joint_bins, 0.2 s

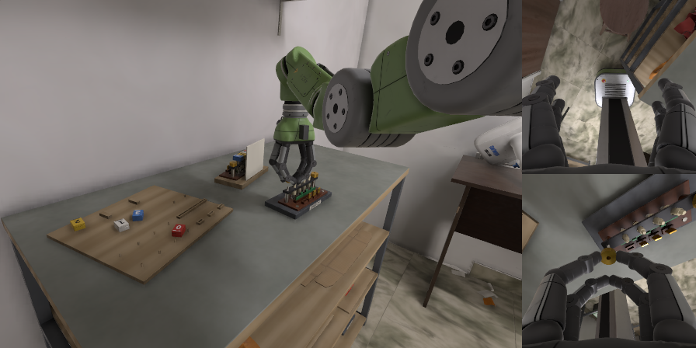R joints 70 -28 81 50 123 143 -157, 200 -533 97, -6 10 -99, -86 -51 0, 15, tips 18 -16 146, 18 15 146, -18 6 143, -18 -6 143. L joints -18 -22 86 55 107 163 -146, 452 79 190, 0 0 -100, 0 -100 0, 126, tips 18 74 147, 18 -74 147, -18 -74 147, -18 74 147. Torso joints 804. Base. Camera 190 102 357, 13 -92 -37, -99 -16 6

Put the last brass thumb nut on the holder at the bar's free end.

128 135 124 122 128 128 129 1 128 128 128 128 128 128 128 128 128 128 128 128 128 128 128 128 128 128 128 255 128 128 128 128 128 128 128 128 128 128 128 128 128 128 128 128
